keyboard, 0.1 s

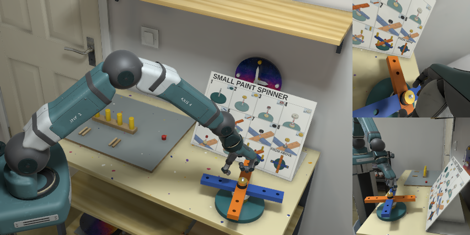R 220 996 1109, -15 99 -6, 95 16 28, 34, tips 16 12 115, 15 79 111, 7 44 74. Camera 1135, 1 57 82, 100 -2 0

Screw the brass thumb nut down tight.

> d3 f1 s2 k1 q2 l2 x1 thumb 0 -1 6 index 0 -4 -3
